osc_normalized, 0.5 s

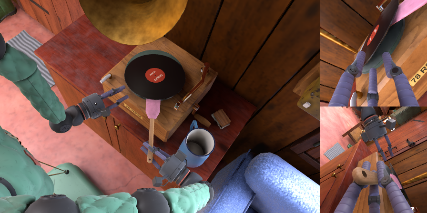R 470 -266 193, -7 100 0, 0 0 100, 13. L 556 -53 200, 98 -20 -10, -22 -90 -39, 35. Camera 257 -434 1071, 37 24 -90, 68 -73 8

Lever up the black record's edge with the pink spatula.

[-0.002, -0.002, 0.002, 0.000, 0.000, -0.001, 0.98, 0.124, -0.021, -0.019, 0.000, 0.000, -0.001, 0.32]
